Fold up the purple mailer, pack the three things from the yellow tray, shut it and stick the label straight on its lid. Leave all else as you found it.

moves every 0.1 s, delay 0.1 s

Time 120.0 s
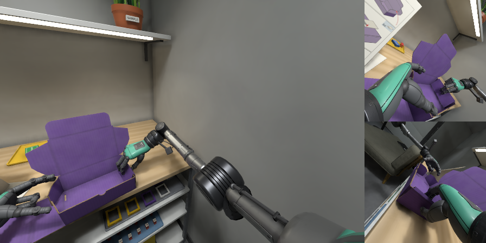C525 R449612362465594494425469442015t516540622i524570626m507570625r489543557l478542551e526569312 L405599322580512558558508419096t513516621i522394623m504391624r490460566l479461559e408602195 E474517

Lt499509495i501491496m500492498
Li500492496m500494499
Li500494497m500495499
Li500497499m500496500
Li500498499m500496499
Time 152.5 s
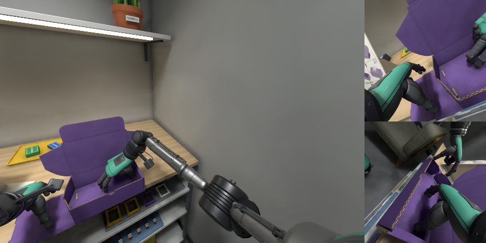C525 R443619350488598517419501441083t515498624i524596625m506596625r490541566l479539559e530580308 L402613320503598519560514421096t515510624i524396625m507396625r490460566l479461559e388577210 E474517

R501512500
R500512501
Ri501499501
hold
hold
hold
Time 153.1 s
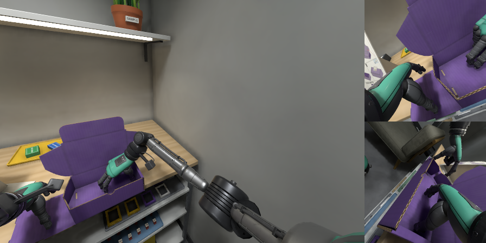C525 R442620351485598516420498441084t515497624i523596625m506596625r490541566l479539559e530581308 L402613320502598520560514421096t515510624i524396625m507396625r490460566l479461559e387577210 E474517

hold
L499501502
L498501503
hold
Ri502500500
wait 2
R500510500t500501501i501500501 L507502508499501501500t500502499i500498500m500498500
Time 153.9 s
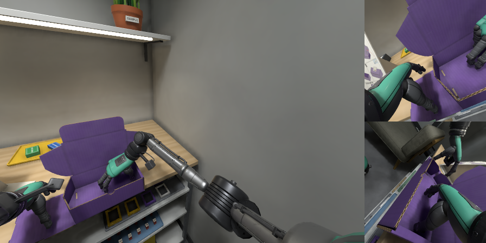C525 R442620351485598516420498441084t515497624i524596625m506596625r490541566l479539559e530581308 L402613321502598520560514421096t515510624i524396625m507396625r490460566l479461559e387578211 E474517

R500509500t500502501 L515503515498503502500
Rt500501500 L519502518498505503500
L519502518498505504500
Rt500501500m500498500 L520502518498502503500
Rt500507501i500497500m500496500r500500498l500500498 L522501519497499503500
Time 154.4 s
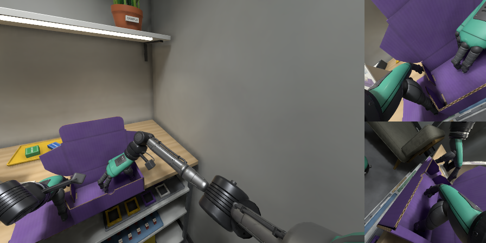C525 R442620351486598516420498441082t515498625i524595626m506596625r490541566l479539559e530581308 L411614328498599516554515417096t515512623i522394624m507394625r490460566l479461559e391580219 E474517

Rt500499500i500501499m500501500r500499500l500500501 L526501522498498503500e516503532
Rm500502500l500500501 L526501522498497503500i503498500
Rt500496499i501503499r500500501l500500501 L520501517498497502500t505502500i503498499
Rt500497499 L510501509499497501500t504502500i501500500
L499500500501499500500t503502499m501497499
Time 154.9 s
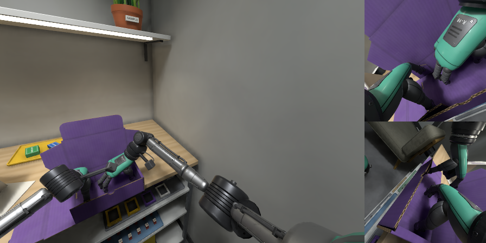C525 R442620350486598516420498441082t515499624i523596625m506596625r490540566l478539560e530581308 L422614336493599512557514419096t514511623i524396625m506396626r490460566l479461559e399582234 E474517

Rt500498500i501501500 L489500493502500498500t502502499m501496499
Rt500500501 L480500484503500497500t501503499i499498499
Rt500501500 L474499477503500497500t502503499m500497499
Ri501500501 L470498474502500497500
L471499475501500498500t502503499i500496499m500501500e481490466
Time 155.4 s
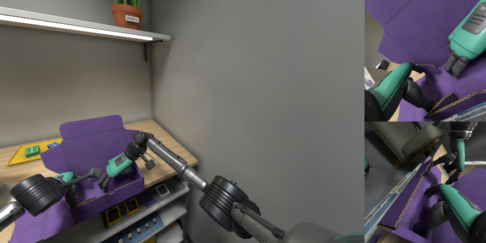C525 R442620350486598516420498441084t515497624i523596625m506596625r490540566l478539560e530581308 L414613329496598517558516420096t518512623i523398625m507392625r490460566l479461559e394582226 E474517

L482500485501500499500t499501500
L493500496t498499501
Lt497498501
Ri502501500 Lt497498500
Ri502501500 Lt498499500
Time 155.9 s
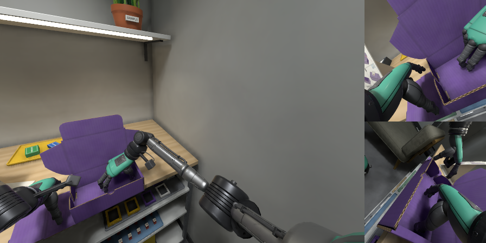C525 R442619350486598516420498441083t515498624i523596625m506596625r490540566l478539560e530581308 L407612323497598518559516421096t517513623i523394624m507393625r490460566l479461559e389579216 E474517

hold
hold
L499502500
hold
hold
hold
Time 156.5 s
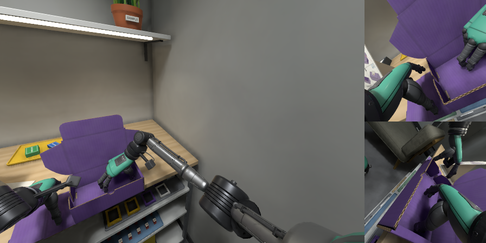C525 R442619350486598516419498441083t515498624i524596625m506596625r490540566l478539560e530581308 L407613323497598518559516421096t515512623i523394624m507393625r490460566l479461559e389579216 E474517

L505502506499502500500
L511503512498504500500
L514503515498504500500
L516502515498503501500
L520502517498501502500i501500500
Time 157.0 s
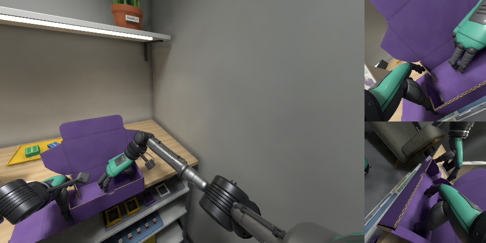C525 R442619351486598516419498441083t515498624i524596625m506596625r490540566l478539560e530581308 L412613328498599516555514418096t515512623i523394624m507393625r490460566l479461559e391580220 E474517

L523502520498498502500
Ri501502500 L524501520498497503500t505501500
L520501516498496503500t507503500
L509500508500497501500
Ri501502500 L498500499501498499500t503503499m500499500
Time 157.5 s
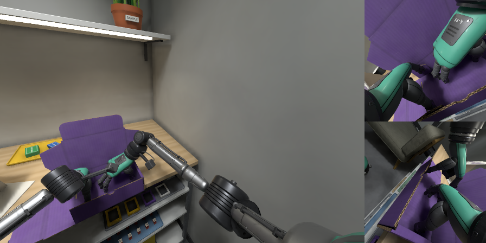C525 R442619350486598516419498441083t515498624i524596626m506596625r490540566l478539560e530581308 L423614336492599512557514419096t515510624i524394624m506394625r490460566l479461559e399583234 E474517

Ri501501500 L488500491502499498500e490497486
L481500484503500497500e484496476
L472499477503500497500t499504498e479495466
L467498474502500497500
L473499479501500498500t498504498
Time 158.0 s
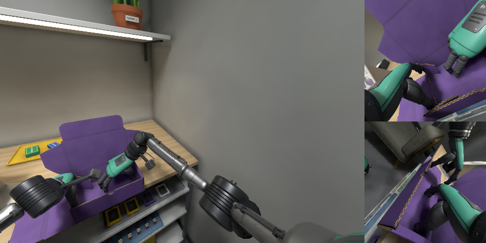C525 R442619350486598516420498441083t515498624i524596626m506596625r490540566l478539560e530581308 L414613328496598517559516421096t518512623i524394624m506393625r490460566l479461559e394582225 E474517

L483499487501500499500t498501500
L492500495t498498501
hold
hold
hold
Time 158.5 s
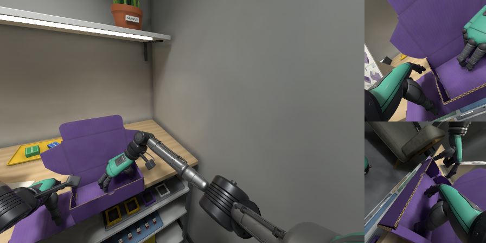C525 R442619351486598516419498441083t515498624i524596626m506596625r490540566l478539560e530581308 L408613323497598518559516421096t515513623i524394624m506393625r490460566l479461559e389580216 E474517

Ri501501499
hold
L498501500t500495502i500505501m500502500
L486500484507497499500t500489502i500510501m500508500
L471499463516492499500t500486501i500514501m500512500
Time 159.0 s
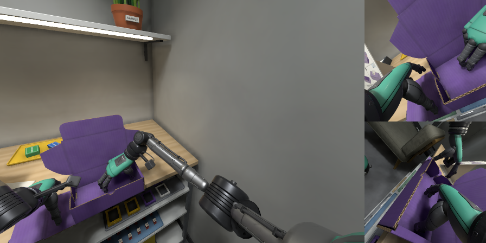C525 R442620350486598516419498441083t515498624i524596624m506596625r490540566l478539560e530581308 L407612322497598519560517421096t515510624i524397625m506395625r490460566l479461559e389580216 E474517

Rt500500501 L465499454520490499500t500489500i500505500m500512500
Ri501500501 L469501457520490499500i500504500m500505500
L475503465520490499500t500499499i500499500m500501500
L481505471521490499500t500502500i500506500m500504500r500499499e498474465
L486507477521490499500t500503499i500501500m500501500r500499500e501485477
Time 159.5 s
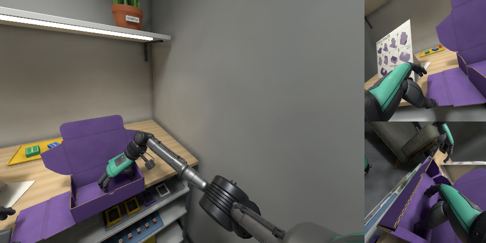C525 R442619351486598516419498441083t515498625i523596625m506596625r490540566l478539560e530581308 L391612302492585553573541445076t515497625i524407626m506406625r490460566l479461559e384569185 E474517

Rt500500499 L491509483520491498500t500495500i500502500m500503500
L496515492513493499500t501483500i499505501m500506500r500500498l500500498
L501522502505497499500t501472498i499512500m500513499r500500497
Ri502501500 L502520509t500504499i500499500m500499500r500500501l500500501
L501513513500500500500t499515499
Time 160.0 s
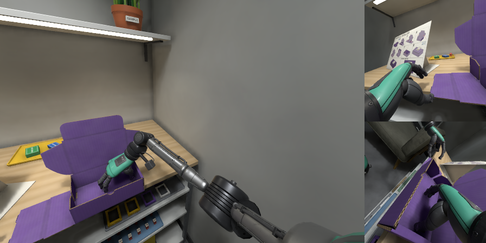C525 R442620351486598516419498441083t515498624i522596625m506596625r490540566l478539560e530581308 L389619297486570570579551465046t516479625i523417626m506417625r490459564l479460558e386570179 E474517

L497507517t499523499r500500502
L494501518t500510499
Ri504500500 L494495512499500498500t500501500
L495490505498501496500
Ri504500501 L496485501498501495500
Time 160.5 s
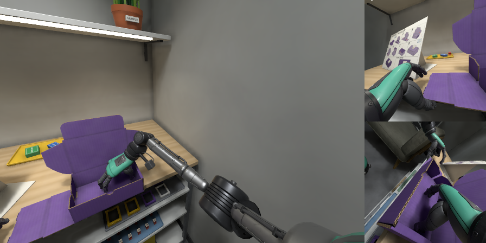C525 R442620351486598516419498441083t515498624i523596625m506596625r490540566l478539560e530581308 L387620304488571569579549464075t515500624i524410626m506409625r490460566l479461560e388577183 E474517

Rt500500501 L497481501498501494500t500497500
L497481503495504491500
L497482505492507487500
Ri504500500 L499483507491507485500t501497501
L501483509491508484500
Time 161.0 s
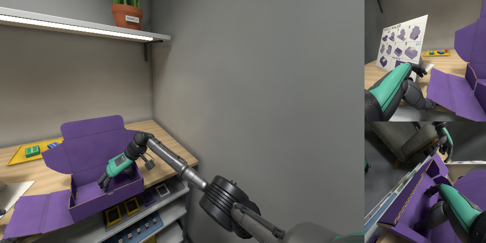C525 R442620351486598516419498441083t515498625i523596626m506596625r490540566l478539560e530581308 L387611305506578563583531454074t514498624i524410626m506409625r490460566l479461560e384567182 E474517

L505484512491513487500
L509485516491518490500
R501509499501499497500t500500499 L514487520491521491500t502496500
L517489522492521492500
L513493517495515494500
